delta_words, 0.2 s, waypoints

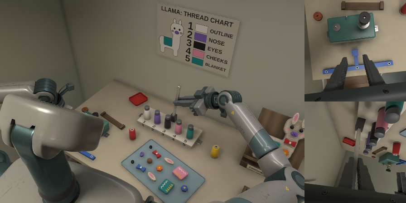R 106 752 867, -66 50 55, -56 16 -82, 11. L -349 820 781, 14 96 22, 85 0 -53, 41. Base. Camera 921, -1 65 76, 100 1 0

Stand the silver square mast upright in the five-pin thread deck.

R left 3 down 1 away 14 tipnear 8 tipright 2 close 11 L right 0 tipaway 0 B500500500
